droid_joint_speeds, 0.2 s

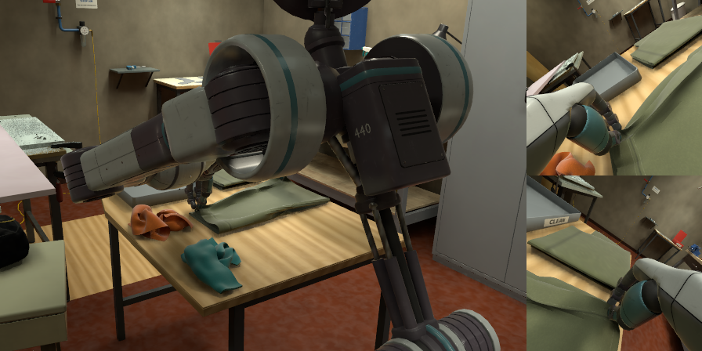R joints 91 55 -77 70 -119 34 -155, 909 -492 760, 11 0 -99, 99 0 11, 0, tips 23 53 151, 31 71 155, 6 66 153. L joints 92 21 -86 91 23 -73 79, 805 -75 755, 11 0 -99, -99 0 -11, 0, tips 23 -52 151, 31 -71 155, 6 -66 153. Torso joints 420. Base. Camera -604 647 1372, 78 -54 -31, -56 -83 3

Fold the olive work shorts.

[-0.06, 0.02, 0.03, 0.03, -0.15, -0.16, 0.12, 0.94, -0.006, -0.059, 0.012, 0.000, 0.037, 0.012, 0.003, 0.023, 0.007, -0.03, 0.01, -0.02, 0.03, -0.18, 0.02, 0.08, 0.93, -0.002, 0.056, 0.013, 0.001, -0.038, 0.011, 0.002, -0.020, 0.006, 0.000, 0.000, 0.000, 0.00]
